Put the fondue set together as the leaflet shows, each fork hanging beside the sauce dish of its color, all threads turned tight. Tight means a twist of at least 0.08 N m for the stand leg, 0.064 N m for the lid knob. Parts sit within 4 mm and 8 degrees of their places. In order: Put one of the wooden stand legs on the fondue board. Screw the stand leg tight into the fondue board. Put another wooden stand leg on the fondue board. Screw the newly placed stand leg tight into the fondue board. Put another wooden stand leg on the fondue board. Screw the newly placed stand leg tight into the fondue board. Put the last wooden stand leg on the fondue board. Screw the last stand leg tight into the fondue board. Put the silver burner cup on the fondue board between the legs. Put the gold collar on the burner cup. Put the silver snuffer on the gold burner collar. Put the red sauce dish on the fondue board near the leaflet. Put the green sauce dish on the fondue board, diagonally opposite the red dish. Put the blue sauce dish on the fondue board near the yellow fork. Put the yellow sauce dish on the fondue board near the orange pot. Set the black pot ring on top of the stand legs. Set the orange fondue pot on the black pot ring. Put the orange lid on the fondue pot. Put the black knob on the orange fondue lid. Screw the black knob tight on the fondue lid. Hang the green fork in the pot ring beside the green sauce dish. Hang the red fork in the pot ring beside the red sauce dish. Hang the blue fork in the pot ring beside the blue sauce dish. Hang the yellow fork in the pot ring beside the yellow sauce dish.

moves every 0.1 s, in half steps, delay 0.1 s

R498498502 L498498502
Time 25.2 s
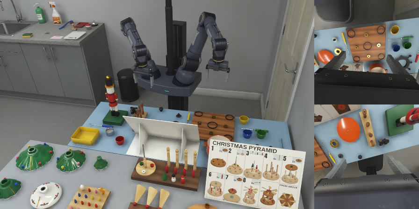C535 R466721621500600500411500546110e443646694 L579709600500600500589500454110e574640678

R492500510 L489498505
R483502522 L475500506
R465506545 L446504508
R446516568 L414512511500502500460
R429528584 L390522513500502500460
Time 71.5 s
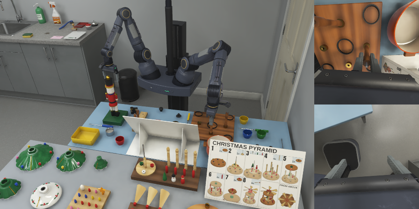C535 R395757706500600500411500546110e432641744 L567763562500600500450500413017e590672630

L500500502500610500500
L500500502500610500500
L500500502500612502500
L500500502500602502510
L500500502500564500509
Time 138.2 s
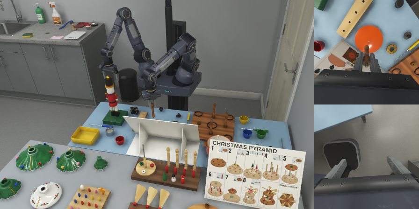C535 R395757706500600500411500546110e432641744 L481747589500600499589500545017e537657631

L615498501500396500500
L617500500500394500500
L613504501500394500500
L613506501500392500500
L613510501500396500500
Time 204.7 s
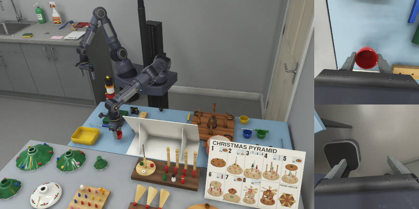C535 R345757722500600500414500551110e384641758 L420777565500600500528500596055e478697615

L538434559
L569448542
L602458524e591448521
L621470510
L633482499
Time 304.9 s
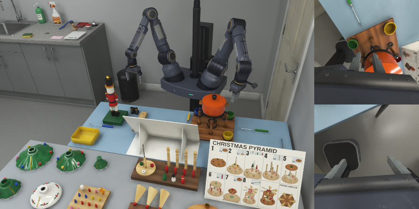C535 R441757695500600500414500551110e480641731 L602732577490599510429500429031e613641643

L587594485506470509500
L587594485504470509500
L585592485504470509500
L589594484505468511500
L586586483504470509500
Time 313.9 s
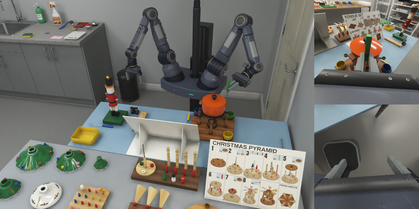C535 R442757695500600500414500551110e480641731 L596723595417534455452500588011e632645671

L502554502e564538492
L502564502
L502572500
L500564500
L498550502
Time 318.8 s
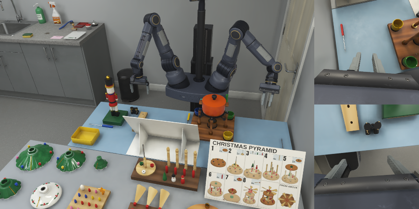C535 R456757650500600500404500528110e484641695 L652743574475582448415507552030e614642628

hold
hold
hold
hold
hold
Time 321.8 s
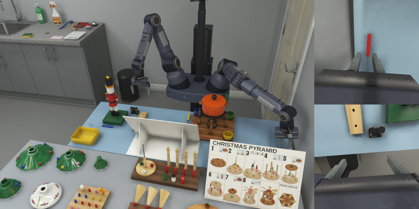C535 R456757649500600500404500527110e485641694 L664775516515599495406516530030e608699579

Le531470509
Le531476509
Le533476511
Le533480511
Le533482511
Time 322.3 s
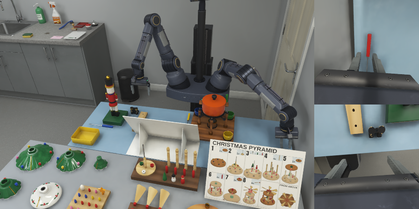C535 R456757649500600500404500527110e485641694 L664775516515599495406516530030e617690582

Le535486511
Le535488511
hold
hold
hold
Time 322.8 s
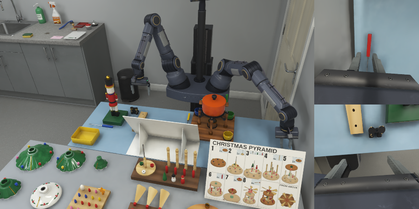C535 R456757649500600500404500527110e485641694 L664775516515599495406516530030e625687584

L498514502500498500500
L498532502500494500500
L500546502
L502552502500498500500
L502544502
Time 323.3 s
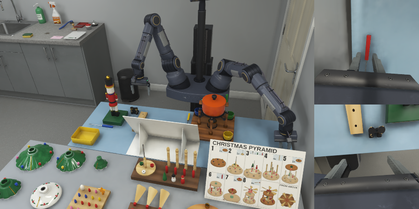C535 R456757649500600500404500527110e485641694 L664783516515599496405516527030e624690583

L502530502500498500470
L500514502
hold
hold
hold
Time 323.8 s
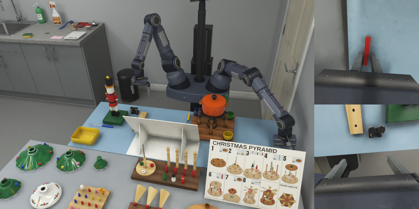C535 R456757649500600500404500527110e485641694 L664789516515599496405516526015e625695581

hold
R502498500 L500496502
R510498492497494503500 L498486502498502500500
R524496478493484506500 L495474507498504500500
R543486455488470509500 L483464522498510498500e492446518
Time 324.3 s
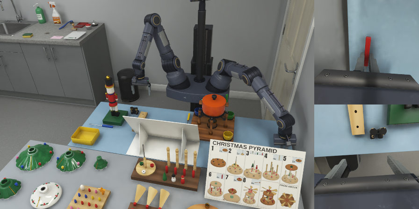C535 R458757647499600498403499523110e485641694 L664787516515599495405516527011e625694582

R563474434481458515460 L468456538493518497500
R578460419475448516460 L447444555489530496500
R585452413472442512460 L428434563485540497500
R592444408469438509500 L414424563484544500500
R592440409466440506500 L410422555485546499500
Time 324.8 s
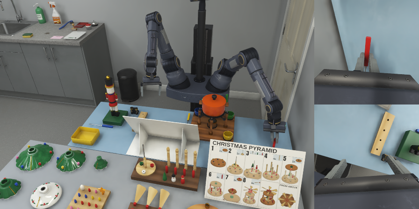C535 R477748627492597476403487480103e487641701 L651773529514597481415522549011e620669594

R594436409466440502460 L406418546484546502500
R591438412467440499460 L408420539484544504500
R597434411466438495463 L404414536484546504500
R598434414467440491500 L405416532485546505500
R595436419468442487500 L406416529487544507500
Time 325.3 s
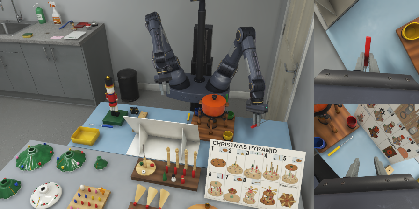C535 R503731602514585449428473436032e486641700 L625750540500593462443531576011e621647620

R595434419470442484500 L406416527487544507500
R596434419471440482500 L401416526486544509500
R599434420472440478500 L399416527486544511500
R599436420473440473500 L396416530489544513500
R599438422477440472500 L393420532489546513500
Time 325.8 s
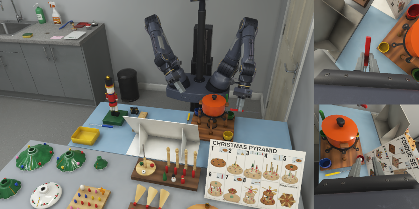C535 R529714580556565449465463414030e485641682 L598727547475586455475539589011e629641640

R592448428481444471500 L397434534490542512500
R584460436486450472500 L405448534492538512500
R561474453491464477500 L427466529494528510500
R537486471495478485500 L451482521495518507500
R516494488496490493500 L476494514499508504500
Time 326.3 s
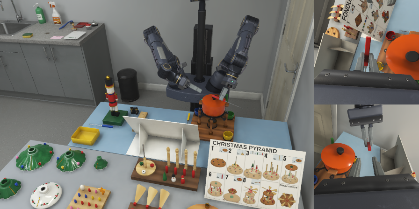C535 R551704563586544474495456410030e483649652 L574714555453579461501545589011e633640645

R505498497 L493498506
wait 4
R498500502
hold
R498498502
R498498502
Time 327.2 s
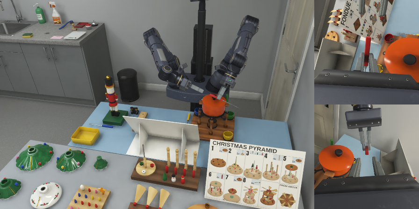C535 R552703562587542475497455411030e483651648 L572713556451579462502545589011e633640645

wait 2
R512502499500498500500
R526506496
R547516489500498500500
R559522487
R557524489e525512468
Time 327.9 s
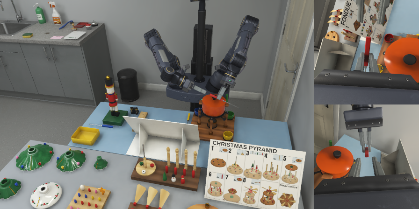C535 R557705561588542477498455411030e485653645 L572713556452579462502545589011e633640645

R545518492e523508474
R532512495e516508480
R520508498500500500470e510506488
R510504500 L498498502
R502500502
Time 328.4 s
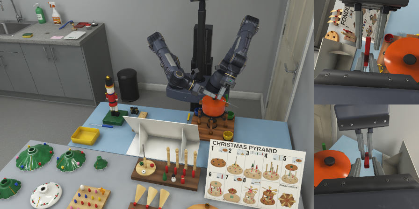C535 R568710558588542477498455411030e490655639 L572713556451579462502545589011e633640645

hold
hold
hold
L500498502500500500519
hold
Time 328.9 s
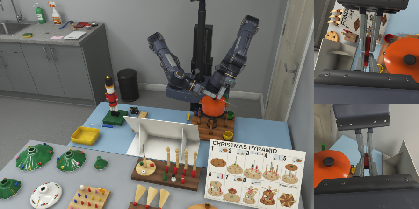C535 R569710558588542477498455411012e490655639 L572713556451579462502545589011e633640645

hold
hold
hold
L504490507
L511480512
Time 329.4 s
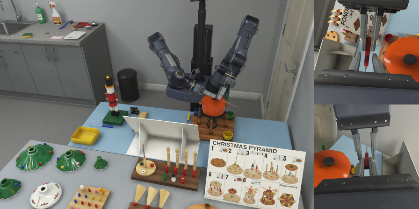C535 R569710558588542477498455411011e490655639 L573713556451579462502545589030e633640645

L520466518
L526456523
L521462520
R498498502 L516474515
R494490499502498508500 L520490516502502498500
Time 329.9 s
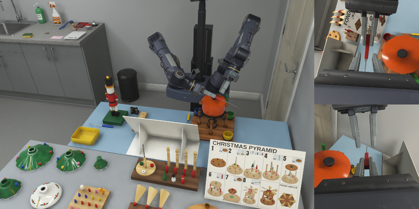C535 R569710558588542477498455411011e490655639 L578705560451578462502545589030e638641652

R485482495504496518500 L530506522505504495500
R466476485508492535500 L551526534510506488500
R442476472511488551500 L570544546513508483500
R424484470511488559500 L582562553514510480500
R417496476509488559500 L589576558516510478500
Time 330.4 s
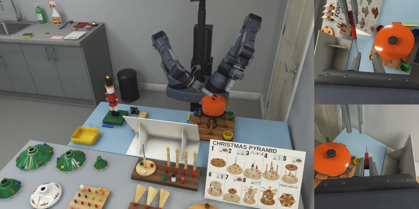C535 R561706554576563485514462409011e498654638 L589709567456584468510539591030e641641657

R431504493507490550500 L589582560517512476500
R456510514504492538500 L587580556515512474500
R481516541505492540500 L587582556515510474500
R498518564504490546500 L586582554515510474500
R512514573504488552500 L586582554515512474500
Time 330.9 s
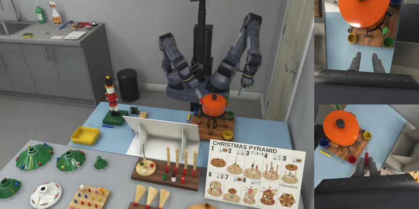C535 R547708555541591496536480409011e508654635 L613731582474595485526522594030e642642661

R518510572503488557500e572474539 L586582554513512475500
R516506554502490545500 L578574548511510475500
R512502534502494526500 L567564542509508477500
R504502518501498512500 L546548531507506484500
L527532519504504489500
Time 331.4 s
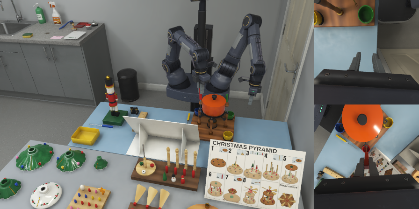C535 R551710570502600500548499412011e522649643 L636753595495600498538504592030e639641654

hold
L501502504502500498500
hold
hold
hold
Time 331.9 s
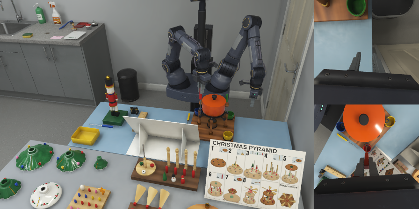C535 R551710571500600500548500412011e522648644 L639757598500600500540500592030e637641651

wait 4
R498500502
R498506502
R498510502
R498510500
R498506502
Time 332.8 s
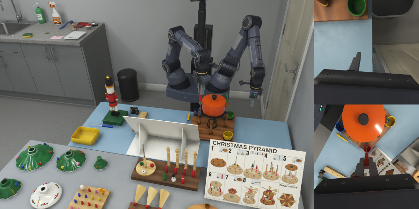C535 R551712570500600500548500412011e522648644 L639757597500600500540500592030e637641651

R498504502
R498502502
R497504503
R497504503
R498504502
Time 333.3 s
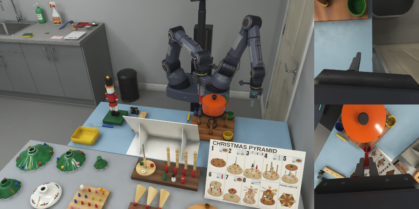C535 R551714570500600500548500412011e522649643 L639757597500600500540500592030e637641651

hold
R498504502
R498504502
R498504502
hold
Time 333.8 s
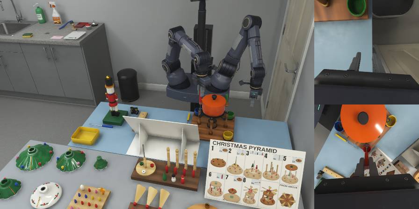C535 R551715570500600500548500412011e522649643 L639757597500600500540500592030e637641651

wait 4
R499498504
hold
hold
R497498503
hold
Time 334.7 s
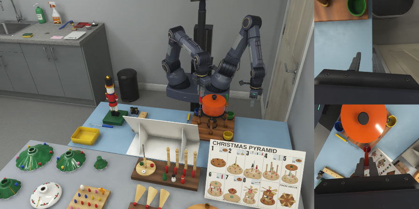C535 R551715570500600500548500412011e522649643 L639757597500600500540500592030e637641651

R498500502
R498510502
R498524502
R498546500
R498564500
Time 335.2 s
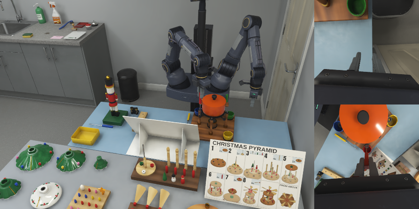C535 R551719570500600500548500412011e522649643 L639757597500600500540500592030e637641651

R498572502
R499572504
R499558504
R498538502
R498526502
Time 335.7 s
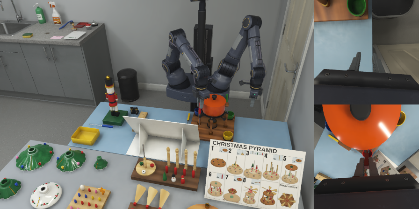C535 R550737570500600500548500412011e523651639 L639757597500600500540500592030e637641651

R498516502
R498508502e510504498
hold
hold
hold
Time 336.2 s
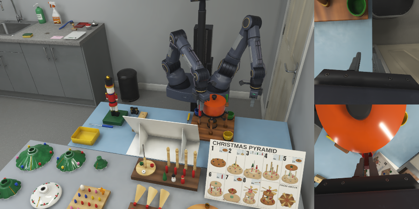C535 R551741570500600500548500413011e524652638 L639757597500600500540500592030e637641651

R497498503500500500516
hold
hold
R497498503500500502500
hold
R500498502
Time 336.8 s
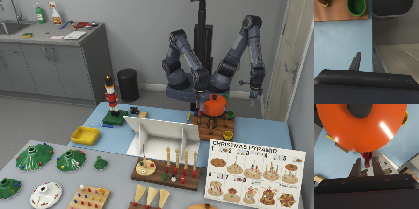C535 R550740570500600500548500413027e524652638 L639757597500600500540500592030e637641651

R500490502
R498474502
R498458500
R496444501
R479448505499502504500
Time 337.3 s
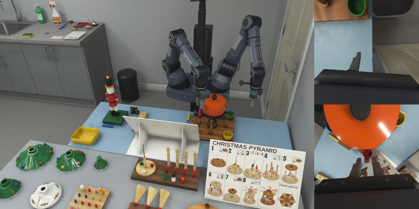C535 R550735570500600500548500413027e523651639 L639757597500600500540500592030e637641651

R451462511496506511500
R419482514494512518493
R389502519495514522500
R374518522495516524500e482482529
R370528523494518526500
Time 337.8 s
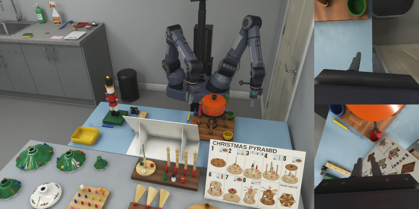C535 R530729573486599497540503408020e518647646 L639757598500600500540500592030e637641651

R372536525494516528500
R370542525496516528500
R374544524498518527500
R372548525498518527500e504510483
R378550523498516527500e510514473
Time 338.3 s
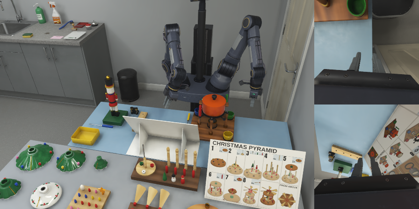C535 R495740580461592498523508403020e515645649 L639757597500600500540500592030e637641651

R379550525498516527500e512522462
R381550525500516527500
R380550523500516529500
R378552523500516529500
R379552525502518526500
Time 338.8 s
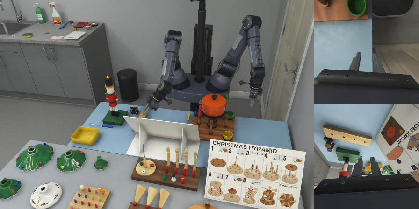C535 R465752585441581505507511401020e517652638 L639757598500600500540500592030e637641651

R381550525504518526500
R378548523504516528500
R376546524504516528500e485592425
R380544523504516526500e474600432
R382542521506516525500
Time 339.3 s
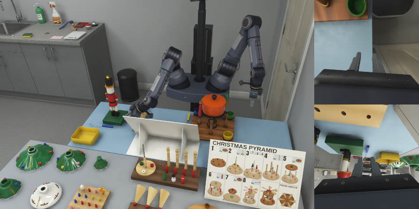C535 R432766592425563519488514402020e514672618 L639757597500600500540500592030e637641651

R389538517507514523500
R408530512506512519500
R438522508503508514500
R470510503
R488502501
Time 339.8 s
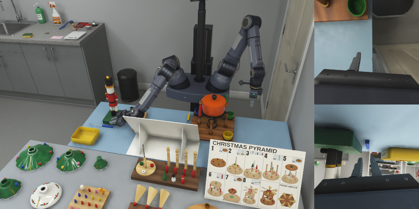C535 R405776596417546532472516405020e503694608 L639757597500600500540500592030e637641651

R498500500 L500498502
hold
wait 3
R502500500
hold
hold
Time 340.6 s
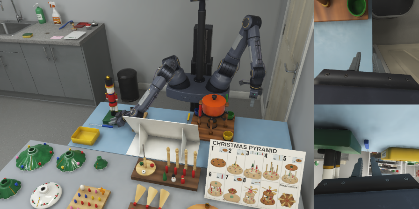C535 R404776596417546532473516405020e502695608 L639757597500600500540500592030e637641651

hold
R493512506
R487526507
R482538510
R477540509
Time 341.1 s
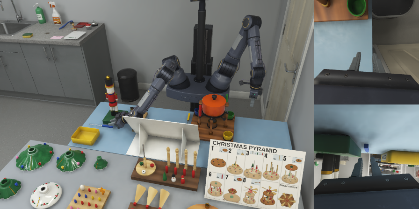C535 R403780596417546532473516405020e501698607 L639757597500600500540500592030e637641651

R480534511
R485522507500498500480
hold
R498502502
hold
